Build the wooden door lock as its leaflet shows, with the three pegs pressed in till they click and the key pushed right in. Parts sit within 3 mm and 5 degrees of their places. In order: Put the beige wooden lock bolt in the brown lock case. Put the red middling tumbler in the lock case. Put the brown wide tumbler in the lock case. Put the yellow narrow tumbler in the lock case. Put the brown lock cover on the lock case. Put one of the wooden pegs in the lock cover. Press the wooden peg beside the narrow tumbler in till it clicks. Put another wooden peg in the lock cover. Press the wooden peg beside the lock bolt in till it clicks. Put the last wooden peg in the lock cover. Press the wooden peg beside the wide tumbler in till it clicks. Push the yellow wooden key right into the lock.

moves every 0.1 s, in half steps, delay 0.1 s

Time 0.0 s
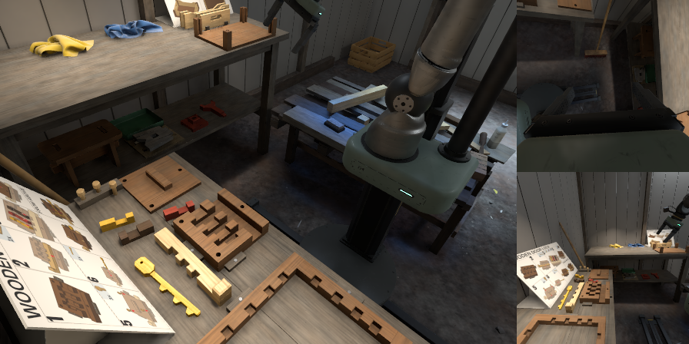C541 R521586492450587496434465567110e620509442

hold
R499504484
R496508459498500499500
R497508458498500496500
Re494502481
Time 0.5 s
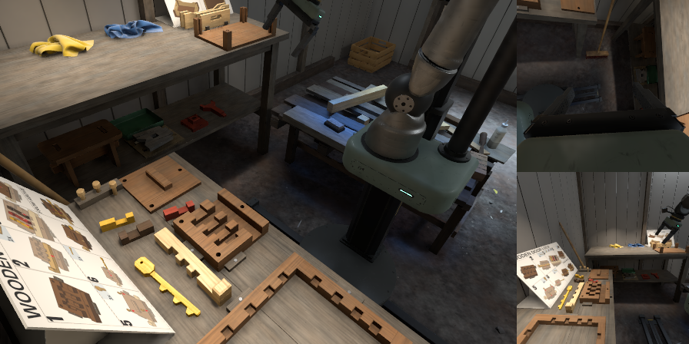C541 R521587486452587496434466567110e622509441

Re484500475
Re484500478
Re486500479
Re484502478
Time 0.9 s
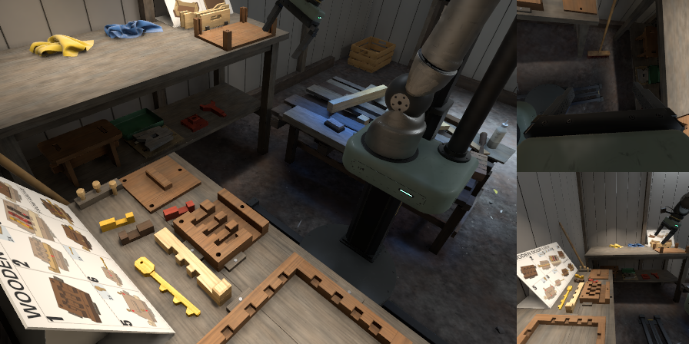C541 R521587486452588496434467567110e618509436

R498500499e484502478
Re484502478
R500500500e484502478
R500502490500500500460e486504475
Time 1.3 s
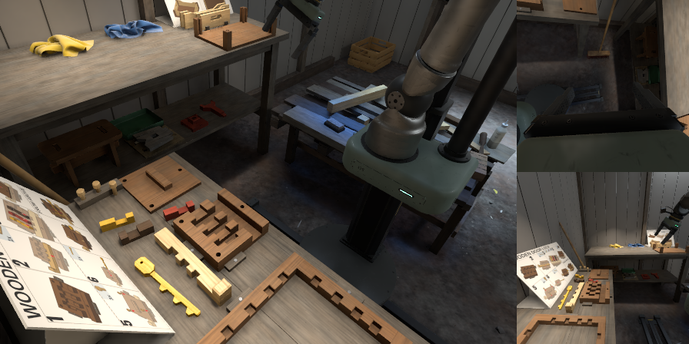C541 R521587486452588496434467567110e614510431

R496510452498500499460e503508467
R492518414496500495460e516510462
R492520398496500495469e522512461
R492520398495500494500e522514464
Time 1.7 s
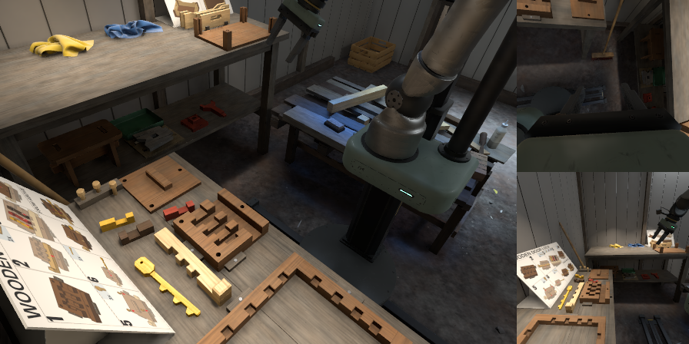C541 R519591467455589494433471568039e617512423

R492520398495498494500e519514469
R490520397496498495500
R490520397496500495500
R492520398495500494500
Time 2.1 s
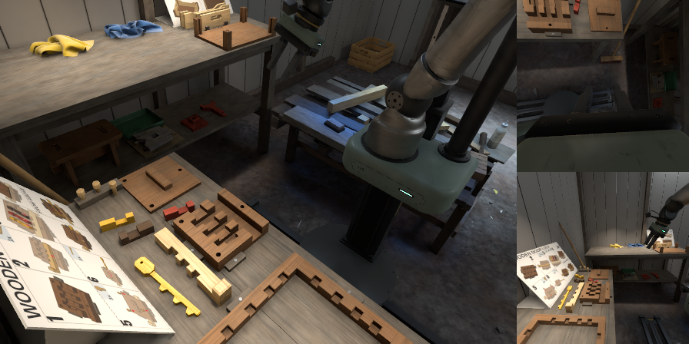C541 R517596444459591491431476569039e621515416

R492520398495500494500
R491520396495498494500e503508480
R491520396494498495500
R492520398494500495500
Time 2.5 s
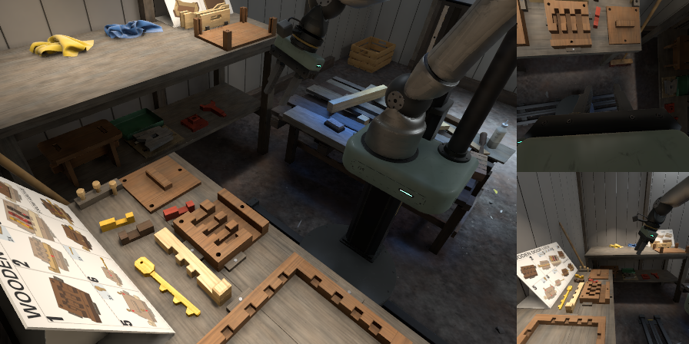C541 R516600424463592488430481569039e621517412

R490518400496500495500
R489520399496498495500
R490520397495498494500e482510474
R492518398495500494500
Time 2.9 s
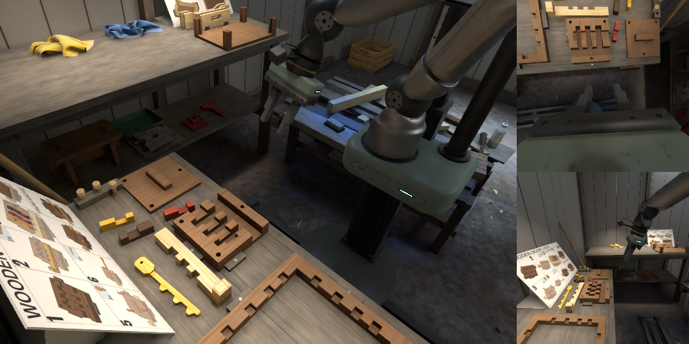C541 R514605398468594485429487569039e618519408

R490520397496500495500
R492520398494500495500
R492520398494500495500
R490518397495498494500
